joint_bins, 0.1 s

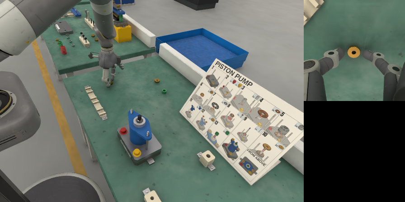R joints 7 55 40 103 -64 50 9, 557 218 28, 0 0 -100, 77 64 0, 39, tips 0 -34 175, 30 120 161, 0 28 177, -30 124 157. Torso joints 842. Base. Camera 150 -566 665, 51 54 -67, 77 -64 6

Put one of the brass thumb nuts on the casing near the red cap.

128 128 128 128 128 128 129 69 128 128 128 128 128 128 128 128 128 128 128 128 128 128 128 128
